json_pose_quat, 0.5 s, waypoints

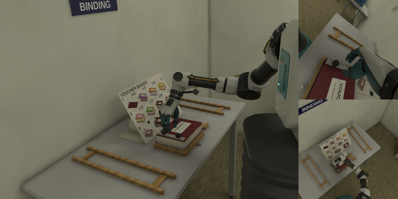R 433 -422 123, 0 0 -100, 51 86 -1, 33, tips 15 23 124, 24 71 125, 6 71 125, -10 40 66, -21 39 60. Base. Camera 235 659 696, 25 -90 -36, -97 -23 -9
{"arm": {"position": [0.433, -0.422, 0.123], "rotation": [0.001, -0.263, -0.965, 0.002], "gripper": 0.033, "thumb": [0.015, 0.023, 0.124], "index": [0.024, 0.071, 0.125], "middle": [0.006, 0.071, 0.125], "ring": [-0.010, 0.040, 0.066], "little": [-0.021, 0.039, 0.060]}, "base": [0.000, 0.000, 0.000]}

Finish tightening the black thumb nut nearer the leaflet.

{"arm": {"position": [0.475, -0.437, 0.108], "rotation": [0.004, -0.126, -0.992, 0.004], "middle": [0.005, 0.070, 0.125], "ring": [-0.010, 0.040, 0.065]}}
